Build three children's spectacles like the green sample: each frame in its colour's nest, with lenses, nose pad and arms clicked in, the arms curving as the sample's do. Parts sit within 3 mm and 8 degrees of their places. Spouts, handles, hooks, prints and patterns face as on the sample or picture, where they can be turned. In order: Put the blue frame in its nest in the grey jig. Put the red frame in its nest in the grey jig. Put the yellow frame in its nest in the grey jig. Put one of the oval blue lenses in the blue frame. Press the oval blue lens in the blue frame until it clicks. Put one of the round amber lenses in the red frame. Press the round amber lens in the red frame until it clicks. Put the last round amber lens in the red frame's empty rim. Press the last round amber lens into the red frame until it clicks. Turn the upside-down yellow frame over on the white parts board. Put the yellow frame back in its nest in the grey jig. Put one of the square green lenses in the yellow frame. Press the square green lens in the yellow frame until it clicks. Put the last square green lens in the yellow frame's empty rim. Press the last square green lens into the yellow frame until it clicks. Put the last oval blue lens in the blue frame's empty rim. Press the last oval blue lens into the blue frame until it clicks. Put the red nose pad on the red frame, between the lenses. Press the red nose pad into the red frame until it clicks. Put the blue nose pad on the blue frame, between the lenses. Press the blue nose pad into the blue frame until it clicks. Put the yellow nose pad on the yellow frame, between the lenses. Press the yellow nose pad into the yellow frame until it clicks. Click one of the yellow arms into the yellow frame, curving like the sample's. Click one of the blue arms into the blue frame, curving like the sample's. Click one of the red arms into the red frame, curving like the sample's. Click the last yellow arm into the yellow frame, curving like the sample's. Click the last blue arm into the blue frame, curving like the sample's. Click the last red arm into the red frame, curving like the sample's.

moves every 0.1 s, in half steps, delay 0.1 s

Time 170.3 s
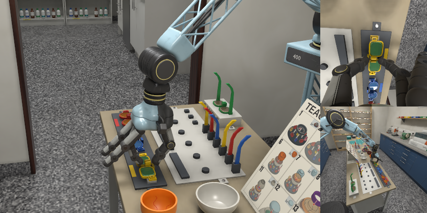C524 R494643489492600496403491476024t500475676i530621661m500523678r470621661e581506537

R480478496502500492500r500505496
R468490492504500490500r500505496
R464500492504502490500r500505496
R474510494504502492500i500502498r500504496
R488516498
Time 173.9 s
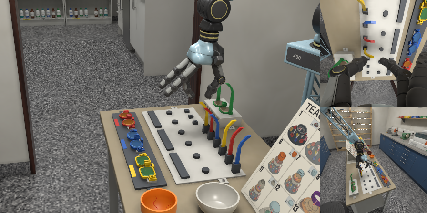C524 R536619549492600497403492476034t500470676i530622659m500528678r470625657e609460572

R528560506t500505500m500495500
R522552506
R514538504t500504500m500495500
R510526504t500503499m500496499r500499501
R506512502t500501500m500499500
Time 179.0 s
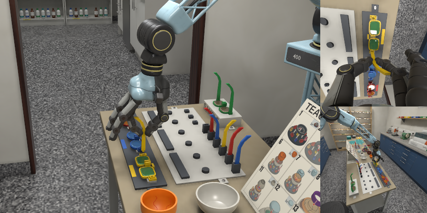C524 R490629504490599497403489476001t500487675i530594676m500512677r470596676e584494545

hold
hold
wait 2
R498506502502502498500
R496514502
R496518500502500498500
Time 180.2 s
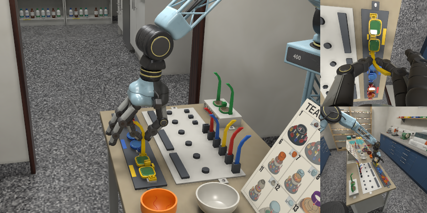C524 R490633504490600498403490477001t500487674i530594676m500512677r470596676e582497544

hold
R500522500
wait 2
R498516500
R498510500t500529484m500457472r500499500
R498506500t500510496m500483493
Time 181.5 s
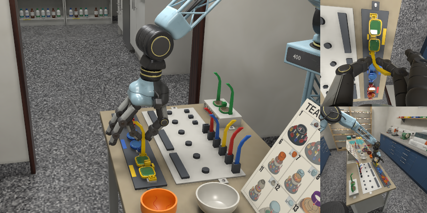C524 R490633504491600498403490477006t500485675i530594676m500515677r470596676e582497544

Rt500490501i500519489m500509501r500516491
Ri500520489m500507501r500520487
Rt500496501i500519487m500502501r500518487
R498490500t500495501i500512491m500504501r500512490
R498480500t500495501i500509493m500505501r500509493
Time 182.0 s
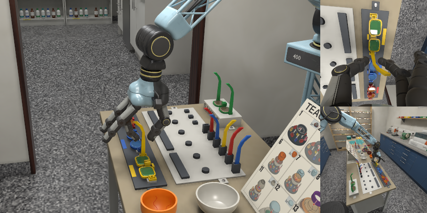C524 R490633504491600498403491477024t500476675i530617663m500523678r470617663e582497544

R492464500m500505500r500505496
R488454498
R476442496t500498500i500501499
R472436494r500502498
R476442496r500504496
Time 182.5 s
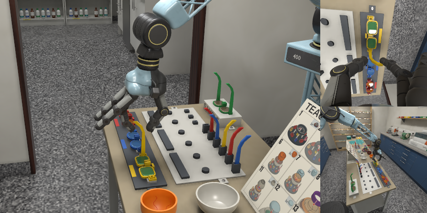C524 R487622503490600498403490477033t500471676i530624657m500528678r470621660e584494546

R492456498
R522476508
R552488518r500504496
R580496530500500498500r500503497
R598502536
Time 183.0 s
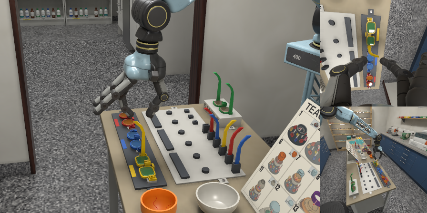C524 R489614504490600498403490477034t500470676i530625657m500528678r470622660e587488548

R606506540
R608506540
R606504540
R604504540500498496500r500503497
R602504538
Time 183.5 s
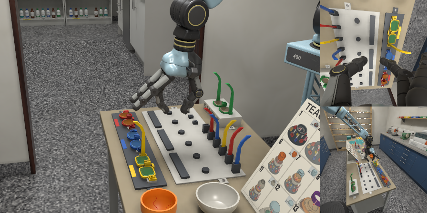C524 R519615515491600498403490477034t500470676i530625657m500528678r470621660e605469556

R598506536e552462516
R584506530r500503497e544470510
R564508524
R538516516
R522526510r500503497
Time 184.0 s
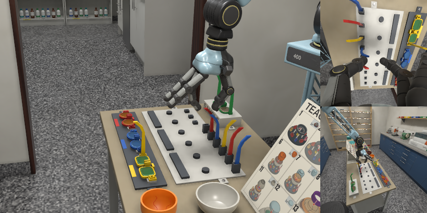C524 R540617524492600498403491476034t500470676i530625657m500528678r470619662e615462560

R520542504
R528556506t500502500m500499500r500506495
R528558508t500505500m500495500
R522550506
R516538504t500504500m500495500
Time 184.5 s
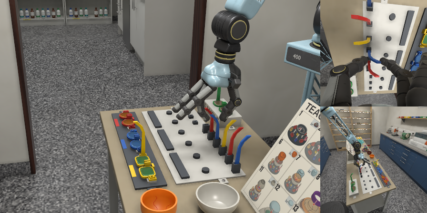C524 R546629525492600498403492476029t500473676i530625657m500526678r470623659e611466556

R510528502t500508498i500498502m500489497r500500499
R504514500t500501500i500500499m500499500r500501499
Ri500500499r500501499
Ri500501499
Rm500502501
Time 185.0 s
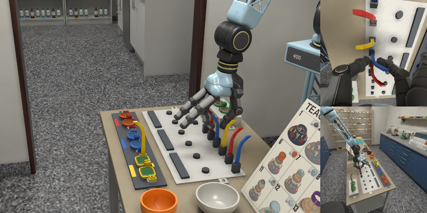C524 R548634526492600498403492476021t500477676i530624657m500521678r470625657e609467555

hold
hold
hold
R502506500
R504512498t500502500m500498500
Rt500505500m500494500
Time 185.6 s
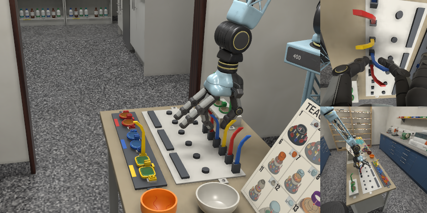C524 R548634526492600498403492476023t500476676i530625657m500522678r470625657e609467555

R500504498
Rt500505500m500494500
Rt500505500m500494500
Rt500505500m500494500
Rt500505500m500494500
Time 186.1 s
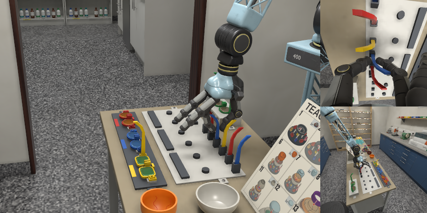C524 R548636525493600498403492476010t500482676i530625657m500515678r470625657e608468554

Rt500501500m500498499
Rt500515493i500496503m500476487r500496503
Rt500529483i500493506m500456470r500493506
Rt500539474i500493506m500445455r500493506
R500498500t500537476i500492506m500446457r500492506
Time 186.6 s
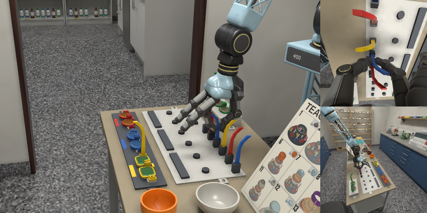C524 R548636525493600498403492476003t500485675i530622659m500511677r470622659e608468554

R500488500i500492506r500492506
R500474500i500492506r500492506
R498452502i500492505r500492505
R492440502i500492505r500492505
R468444502i500492505r500492505
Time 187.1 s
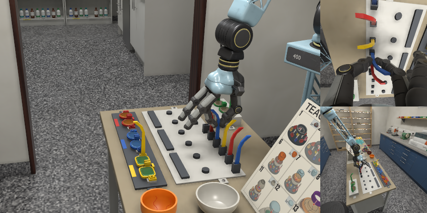C524 R548629525492600498403492476001t500486674i530609669m500511677r470609669e613464557

R442460504i500492505r500492505
R414482504i500492504r500493504
R398498504
R390508498500500502500
R390512490i500496501r500498501
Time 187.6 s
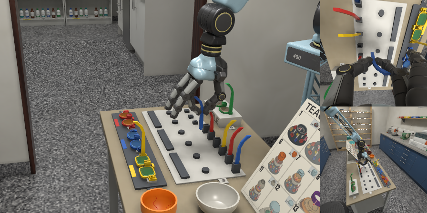C524 R529622526493600498403492476001t500486674i530598675m500511677r470599675e604469558

R392514480498502504500
R394514474
R396512468500500504500
R400512462
R414514462498500504500
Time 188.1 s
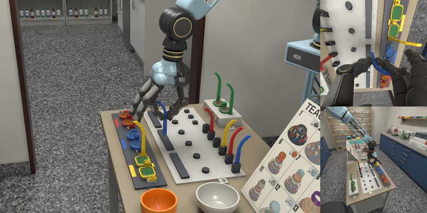C524 R501625520491600498403491476001t500486674i530594676m500511677r470598675e588484553

R432516470
R458516480
R480514488
R494510496
R498502500
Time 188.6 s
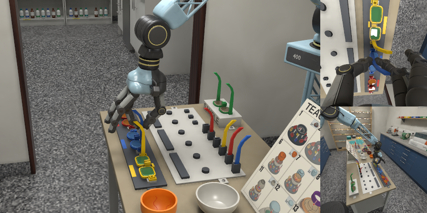C524 R488629514490600498403490477001t500486674i530594676m500511677r470598675e582492551

hold
hold
hold
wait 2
R498506498502500500500
R498514498504500500500
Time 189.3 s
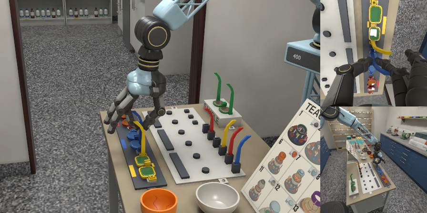C524 R488629514490599497403489477001t500486674i530594676m500511677r470598675e582492550

R498518498
R500518500
R500516502
R500516502
R500520500
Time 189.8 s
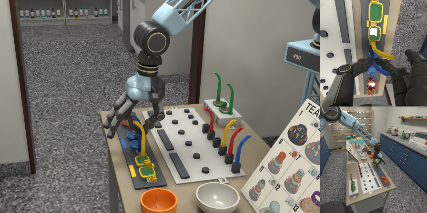C524 R488633513490599499403490476001t500487674i530594676m500511677r470598675e581495549

R500524500
hold
hold
R500516502
R500510502t500528485m500456471r500499500
R500504502t500510496m500483493
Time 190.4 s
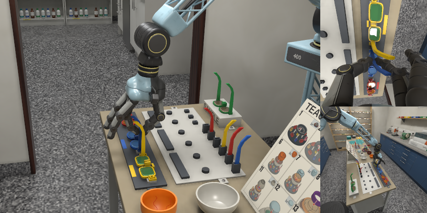C524 R488634513489599499403489476001t500487674i530594676m500512677r470598676e580495549

R500500500t500499500m500499500r500501500
Rm500501500r500501500
R500502500
Rt500500499
Rt500497500i500504498m500502500r500503498
Rt500491501i500512494m500508500r500511494
Rt500489501i500516491m500510500r500518488
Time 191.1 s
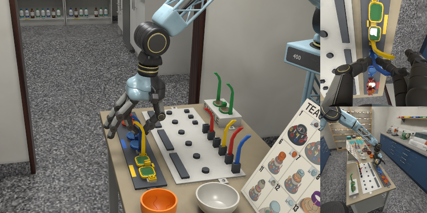C524 R488633514490599499403490477007t500484674i530594676m500514678r470598675e581495549

Rt500491501i500521488m500507500r500519487
R500498500t500497501i500515491m500502500r500515489
R500488500t500497501i500511492m500503501r500510492
R498478500t500496500i500508494m500505500r500506495
R492462498t500496500
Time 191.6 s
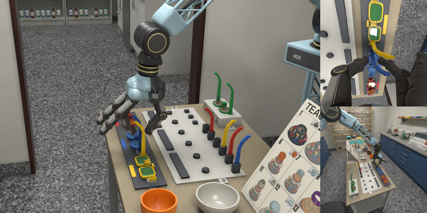C524 R488632513490599499403490477026t500474676i530619662m500524678r470622659e581494549

R486452498m500503500r500504496
R476440496r500503497
R470436494i500501499r500503497
R478444496r500504496
R496458500
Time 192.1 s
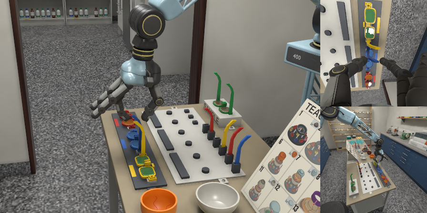C524 R482618512490599499403490477034t500470676i530624657m500527678r470622660e582491551

R526476512
R554490522e538458506
R580498534
R596502540500500498500
R604504544
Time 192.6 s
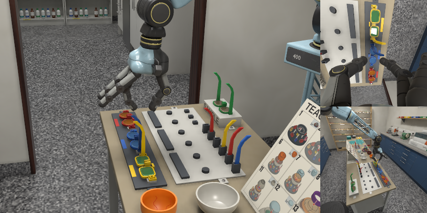C524 R494614517489599499403489477034t500470676i530625657m500527678r470622660e592479555

R606506544500500496500
R606506542
R604504544
R602504544500498496500
R596504540
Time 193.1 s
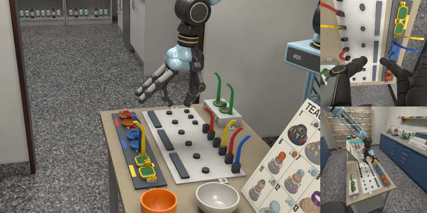C524 R522615529490600498403490477034t500470676i530625657m500527678r470622660e607465563

R580506534
R562508524
R538516516
R522528508
R520544506
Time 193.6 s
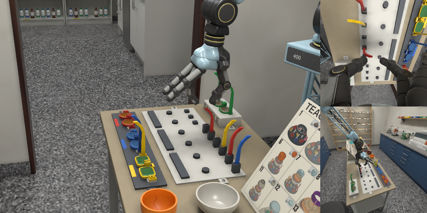C524 R538618536492600498403491476034t500470676i530625657m500527678r470622660e612460566

R526558508t500501500m500498500r500503497
R528558508t500505500m500495500
R522550506m500495500
R514536502m500496500
R510526502t500503499i500499501m500494498r500503497
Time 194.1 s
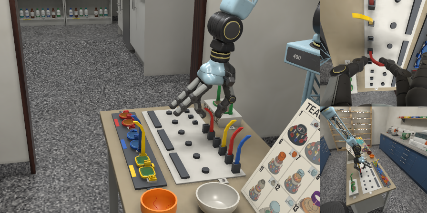C524 R544631538492600498403492476026t500474676i530625657m500523678r470621660e607465562

R506514502t500511496i500494505m500482493r500500499
Rt500500501i500499500m500499500r500504496
Rt500506499i500497502m500492498r500503498
Rt500496502i500504497m500509504r500508493
Rm500507502r500505496
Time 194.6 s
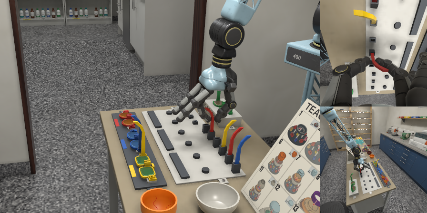C524 R545634538492600498403492476013t500478675i530622659m500515676r470619662e606466562

Rt500497501r500503497
hold
hold
hold
R502502500
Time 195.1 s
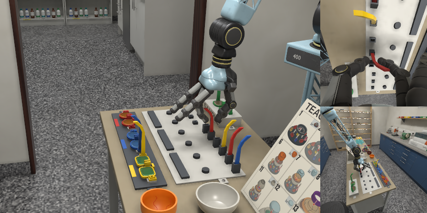C524 R545634538492600498403492476021t500477676i530625657m500522678r470625657e606466562

R504504500498502502500
R504506498
R502506500500500502500t500501500m500499500
R500506500t500504500m500496500
R500504500
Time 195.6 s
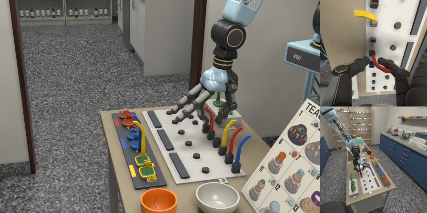C524 R546635538491600498403491476021t500477676i530625657m500521678r470625657e606466561

Rt500504500m500496500
Rt500504500m500496500
Rt500504500m500496500
Rt500504500m500496500
Rt500504500m500495500
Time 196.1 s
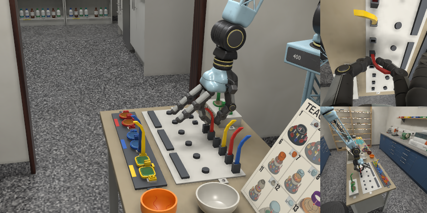C524 R546636538491600498403491476008t500483676i530625657m500515678r470625657e605466561

Rt500504500m500495500
Rt500507497i500499501m500489495r500499501
Rt500522489i500496503m500467481r500494505
R500498500t500535478i500492506m500451463r500493506
R500488500t500538475i500492507m500447458r500493506
R500476500i500492506m500447458r500492506
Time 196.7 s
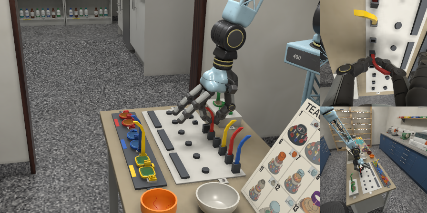C524 R546635538491600498403491476002t500486675i530619661m500512677r470620661e606466561

R500464500t500536477i500492506r500492506
R498460502i500491506r500492506
R482466506i500497502r500492505
R462478508r500492505
R432492514500500500500r500492505
